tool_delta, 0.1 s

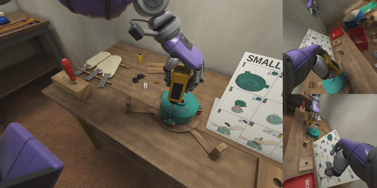R 478 169 55, 0 100 0, -34 0 94, 16, tips 17 25 106, 17 69 108, 6 44 74, -10 40 66. L 107 265 281, -2 100 0, -94 -2 35, 36, tips 15 -19 124, 21 -70 125, 3 -71 125, -12 -67 122. Base. Head 32 47. Camera 491, 0 73 68, 100 0 0

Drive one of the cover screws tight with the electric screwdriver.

R500500500500500500501t500500500i500500500m500500500r500500500 L502499498501500462485t501469491i499518495m500509497r501502500 B500500500
